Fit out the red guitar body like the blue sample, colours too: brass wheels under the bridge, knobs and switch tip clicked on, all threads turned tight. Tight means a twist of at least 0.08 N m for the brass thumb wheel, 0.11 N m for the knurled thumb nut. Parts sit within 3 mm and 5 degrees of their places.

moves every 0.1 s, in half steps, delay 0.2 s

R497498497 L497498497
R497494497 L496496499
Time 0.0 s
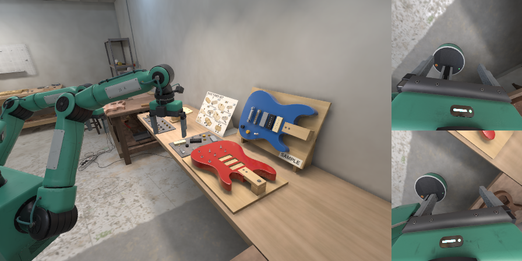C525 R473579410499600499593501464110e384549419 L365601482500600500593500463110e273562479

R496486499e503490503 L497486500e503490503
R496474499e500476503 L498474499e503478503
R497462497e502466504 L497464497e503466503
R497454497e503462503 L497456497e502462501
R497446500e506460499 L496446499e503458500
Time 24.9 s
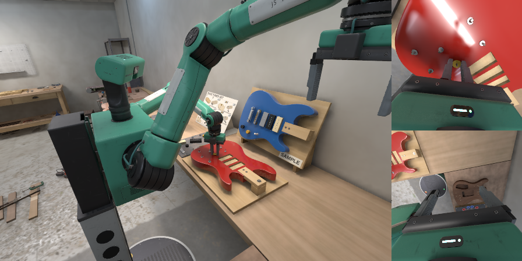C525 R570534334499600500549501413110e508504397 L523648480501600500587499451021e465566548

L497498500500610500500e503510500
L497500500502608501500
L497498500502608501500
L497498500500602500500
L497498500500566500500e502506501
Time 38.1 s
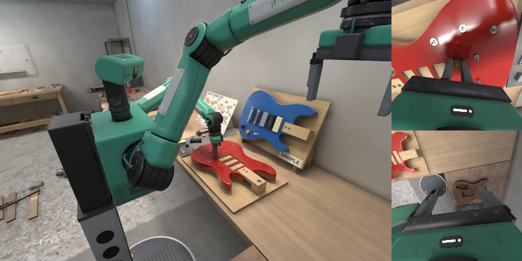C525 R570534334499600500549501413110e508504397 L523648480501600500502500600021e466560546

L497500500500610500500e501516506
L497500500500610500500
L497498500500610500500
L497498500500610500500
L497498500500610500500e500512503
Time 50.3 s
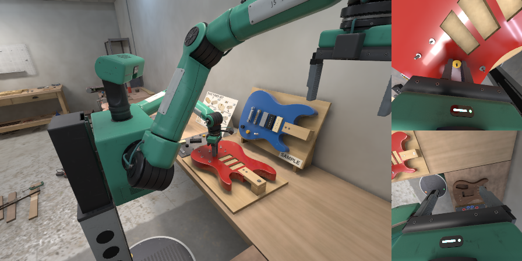C525 R570534334499600500549501413110e508504397 L523648480501600500455500411021e465572550

L497498497500454500500e503492497
L497498497500416500500
L497500500500398500500
L497500500500394500500e501488496
L497498500500392500500
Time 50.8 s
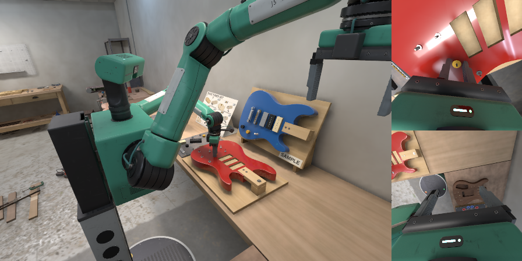C525 R570534334499600500549501413110e508504397 L523648480501600500486500401030e465571550

L498496499500392500500
L497498500500394500500
L497500500498400499500
L497498500498436499500e500490497
hold
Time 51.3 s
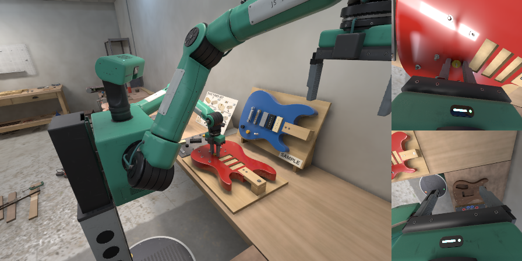C525 R570534334499600500549501413110e508504397 L523648480501600500576500435030e465569549

L498498499
hold
hold
hold
L497498500500500500470
hold
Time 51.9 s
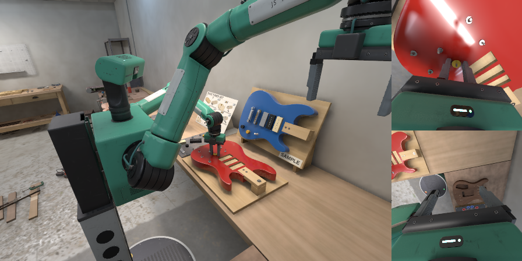C525 R570534334499600500549501413110e508504397 L523648480501600500591499459030e465567549

hold
hold
L497498500501524498500
L497498500503568500500
L498498499502598501500
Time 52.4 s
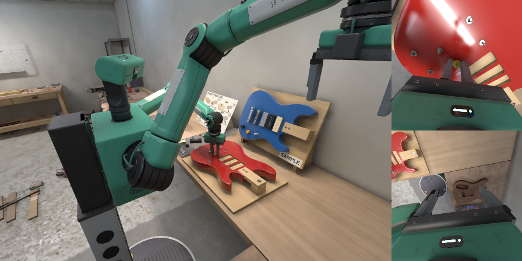C525 R570534334499600500549501413110e508504397 L523648480501600500590499457021e465567549

L500500500500608500500
L499500502500584500500e500508503
L497498500500542500500
hold
hold
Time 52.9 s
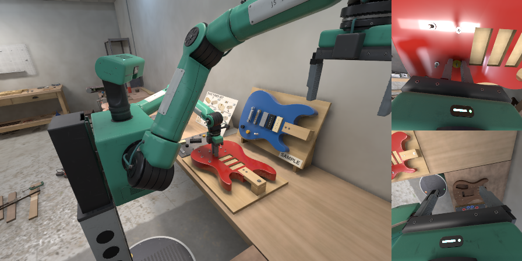C525 R570534334499600500549501413110e508504397 L523648480501600500534500406021e465570549

hold
L497498500500542500500
L497498500500586500500
L497498500500604500500e502512501
L497500500500598500500
L497498500501560498500
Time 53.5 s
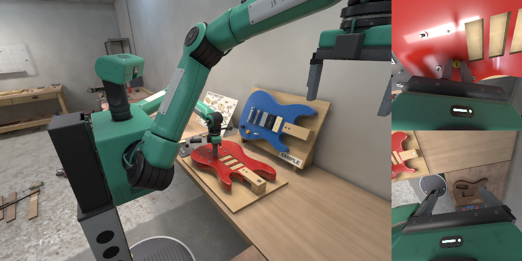C525 R570534334499600500549501413110e508504397 L523648480501600500501500400021e465571550

L499498502501522498500
hold
hold
L500498500500498500510
L500498500500498500509
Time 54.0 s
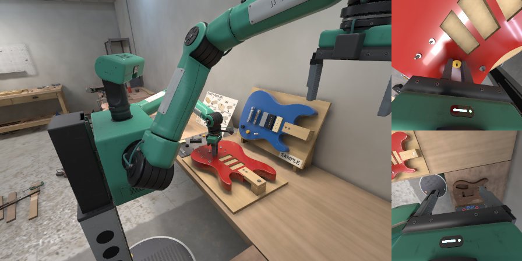C525 R570534334499600500549501413110e508504397 L523648480501600500455501411021e465572550

hold
hold
L496498499500494500500
L496498499500456500500e501496498
L497498500500414500500
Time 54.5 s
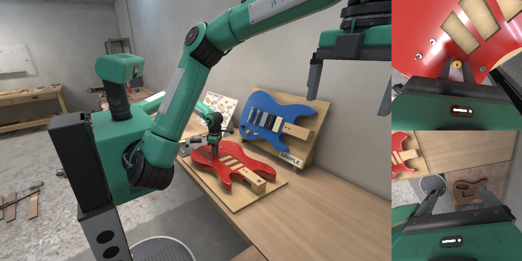C525 R570534334499600500549501413110e508504397 L523648480501600500456501410030e465572550

L497498500500394500500e501488496
L497500500500390500500
L497498500500388500500
L498498499501390498500
L498498499501390498500e503490497
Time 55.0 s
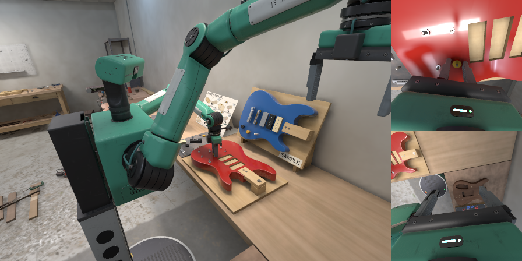C525 R570534334499600500549500413110e508504397 L523648480500600500528500404030e465570549

L497498500498390499500
L499498502498390499500e500488497
L497500500500390500500
L498498499500390500500
L497498500500390500500e501488496
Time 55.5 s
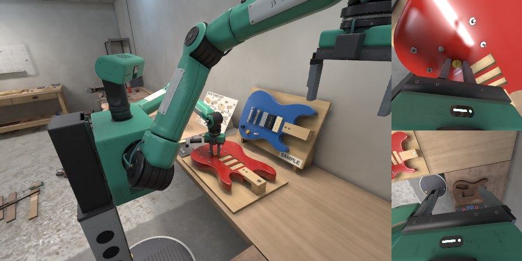C525 R570534334499600500549501413110e508504397 L523648480501600500597499475030e465567548

L497498500500390500500
L497498500501390498500
L497498500500390497500e502488494
L497498500498390499500
L498498499500390500500
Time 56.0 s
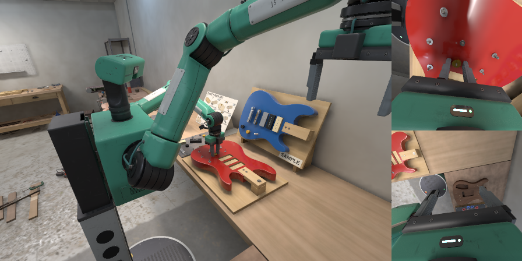C525 R570534334499600500549501413110e508504397 L523648480500600501571499570030e466564547

L498500499500390500500e505486491
L497500500500390500500
L497498500500390500500
L497498500500390500500e503482490
L497498500500390500500
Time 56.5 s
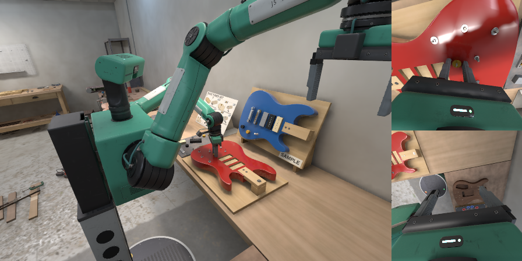C525 R570534334499600500549501413110e508504397 L523648480501600500476500597030e466559545

L497498500501390498500
L498498499500392500500e503480487
L498498499500390500500
L499498502500398500500
L497498500500436500500
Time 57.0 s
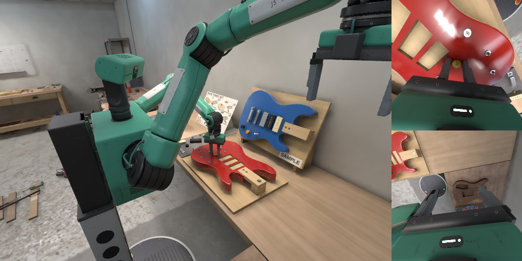C525 R570534334499600500549501413110e508504397 L523648480501600500405501530030e466554543

hold
hold
L497498500500500500500
hold
L497498500500500500470
hold
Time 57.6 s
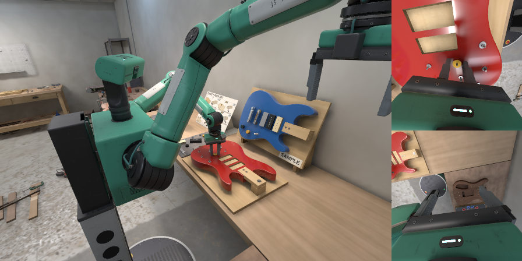C525 R570534334499600500549501413110e508504397 L523648480500600500402501481030e467551541

hold
hold
L498500499500508500500
L498500499498546499500
L498500499500588497500
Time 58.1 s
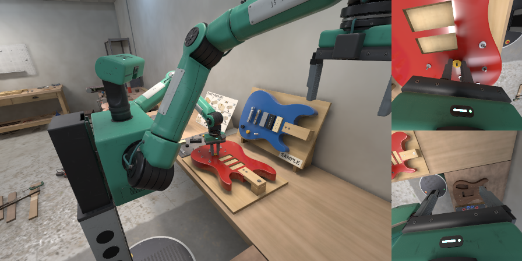C525 R570534334499600500549501413110e508504397 L523648480500600500402500482021e466551541

L497500500501606498500e500518510
L497500500500610500500
L497500500500612500500
L499500502500612500500
L497500500500610500500e501520508
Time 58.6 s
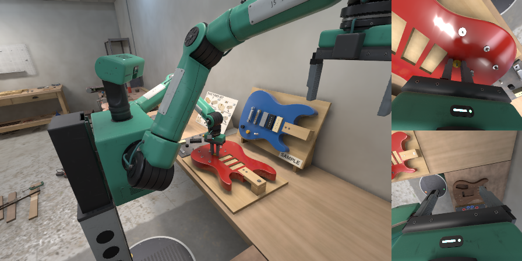C525 R570534334499600500549501413110e508504397 L523648480501600500421501562021e466555543

L497500500500610500500
L498500499500610500500
L498500499500610500500
L499500502498612499500e498514506
L497500500498612499500
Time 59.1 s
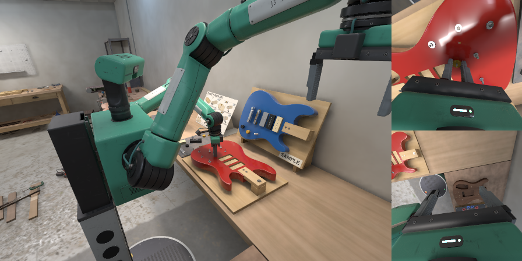C525 R570534334499600500549501413110e508504397 L523648480500600500513500599021e466561546

L497500500500612500500
L497500500501610498500
L498500499500610500500
L498500499500612500500e502510501
L499500502500612500500
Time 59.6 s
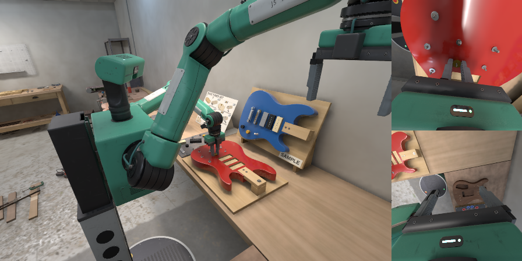C525 R570534334499600500549501413110e508504397 L523648480501600500592499539021e465565548

L497500500500610500500
L497500500500610500500
L497500500500612500500e502510501
L497500500501610498500
L498500499501602498500
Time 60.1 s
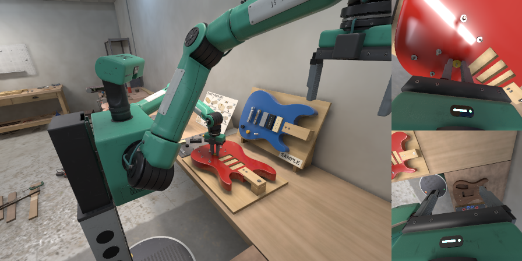C525 R570534334499600500549501413110e508504397 L523648480501600500580499440021e465568549

L497500500502566501500
hold
L498500499500504500500
hold
L497500500500506500500
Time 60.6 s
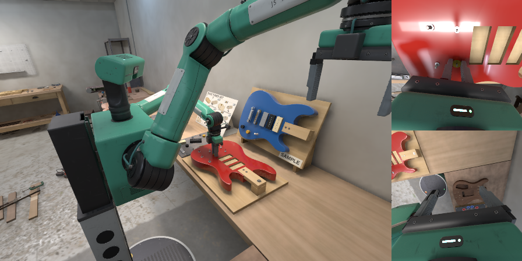C525 R570534334499600500549501413110e508504397 L523648480501600500532500405021e465570549

L497500500500542500500
L497500500500582500500e502508501
L497500500500600500500
L497500500501598498500
L499500502501562498500
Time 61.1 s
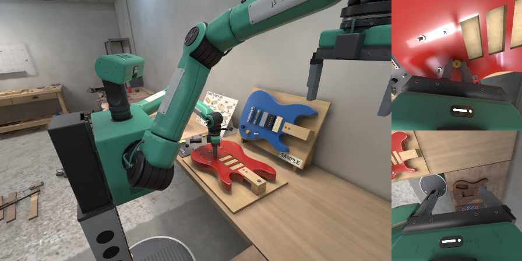C525 R570534334499600500549501413110e508504397 L523648480501600500491500400021e465571550

L499500502500522500500
hold
hold
L498500499500498500510
L498500499500498500509
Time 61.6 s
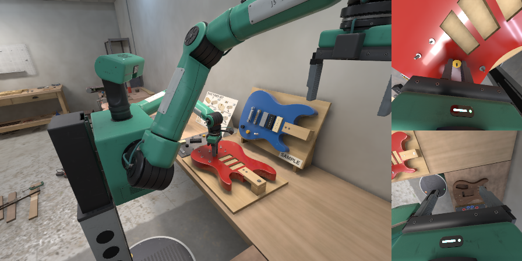C525 R570534334499600500549501413110e508504397 L523648480501600500455500411021e465572550

hold
L497496500501500498500
L497496500501492498500
L497498500500454500500e500490497
L500498500500414500500
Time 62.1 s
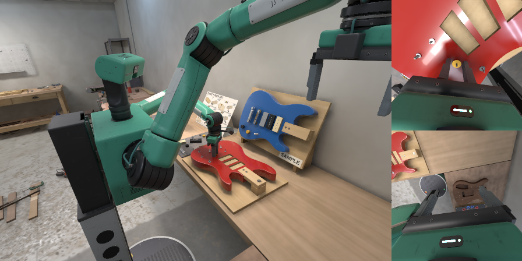C525 R570534334499600500549501413110e508504397 L523648480501600500456501410030e465572550

L500498500500394500500
L497498500498390499500
L497500500498390499500e501494498
L497498500500390500500
L497498500500390500500
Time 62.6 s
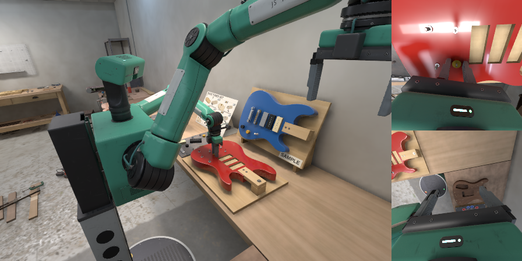C525 R570534334499600500549501413110e508504397 L523648480501600500538500408030e465570549

L497498500500390500500e501488496
L498498499498390499500
L498498499498390499500
L497498500500390500500e503492497
L497498500500390500500
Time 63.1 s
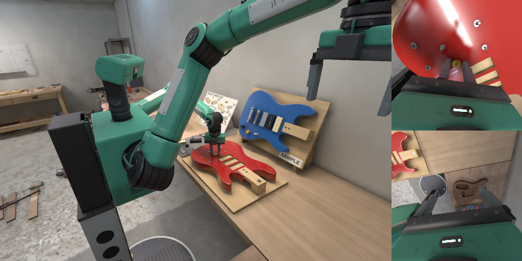C525 R570534334499600500549501413110e508504397 L523648480501600500599499485030e465567548

L497498500500390500500e502486494
L497500500500390500500
L498498499500390500500
L497498500498390499500e501484493
L497498500500390500500
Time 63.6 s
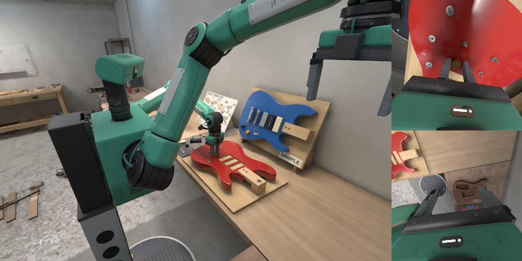C525 R570534334499600500549501413110e508504397 L523648480501600500564499577030e466564547

L497498500500390500500
L498498499500390500500
L497498500500390500500
L497498500500390500500e503480490
L497500500500390500500
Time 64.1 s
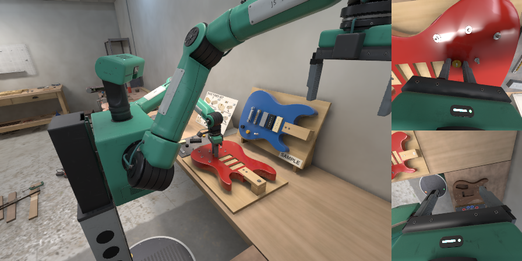C525 R570534334499600500549501413110e508504397 L523648480501600500466500594030e466560546

L498498499500390500500
L498498499500390500500
L497498500500390500500e504478485
L497498500500398500500
L497498500500436500500
